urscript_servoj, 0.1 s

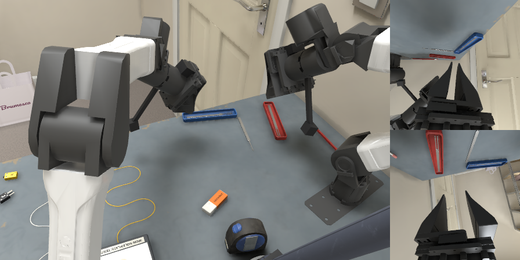R joints 10 -42 141 36 107 15, 299 -297 124, 72 -17 -67, 22 98 -1, 45. L joints 43 34 77 33 55 -51, 403 -111 89, -4 -75 -66, 97 -19 17, 13. Camera -110 247 583, 60 -44 -67, -57 -82 3
servoj([0.1695, -0.7358, 2.4578, 0.6255, 1.8618, 0.2678]) # right
rq_move(103) # right
servoj([0.7441, 0.5852, 1.3514, 0.5747, 0.9553, -0.8929]) # left
rq_move(212) # left

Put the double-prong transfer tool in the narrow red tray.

servoj([0.7180, 0.4441, 1.5515, 0.4865, 1.0076, -0.7723]) # left
rq_move(103) # left
